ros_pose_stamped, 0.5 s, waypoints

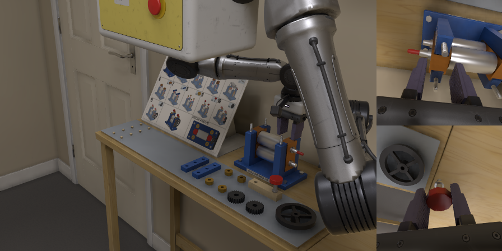R 273 -261 138, 0 1 -100, 50 -87 0, 34. L 404 -28 155, 0 0 -100, 1 100 0, 37. Base. Camera -568 -680 668, 61 68 -40, 75 -67 1
right_pose: {position: {x: 0.2729, y: -0.2613, z: 0.1383}, orientation: {x: -0.967, y: -0.256, z: -0.002, w: 0.002}}
right_gripper: {position: 0.0342}
left_pose: {position: {x: 0.4042, y: -0.0285, z: 0.1547}, orientation: {x: -0.004, y: -1.000, z: -0.002, w: 0.002}}
left_gripper: {position: 0.0370}
base: {forward: 0.0000, left: 0.0000, turn_left: 0.000}

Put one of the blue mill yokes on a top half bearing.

right_pose: {position: {x: 0.2731, y: -0.2613, z: 0.1386}, orientation: {x: -0.967, y: -0.257, z: -0.002, w: 0.002}}
right_gripper: {position: 0.0000}
left_pose: {position: {x: 0.3573, y: 0.0384, z: 0.1757}, orientation: {x: -0.004, y: -1.000, z: -0.002, w: 0.003}}
